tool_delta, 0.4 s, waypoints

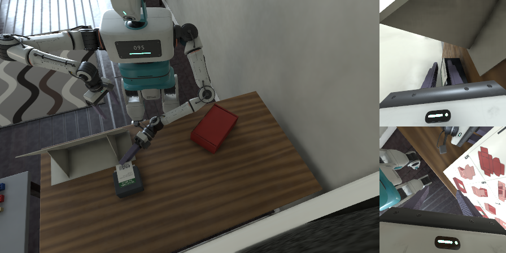R -376 860 624, 7 100 0, -48 4 -88, 90. L -294 959 376, -58 15 -80, -5 97 22, 32. Base. Camera 1042, 3 85 52, 100 -3 0

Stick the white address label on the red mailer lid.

R500500500500500500500 L500500500498500500468 B500501500
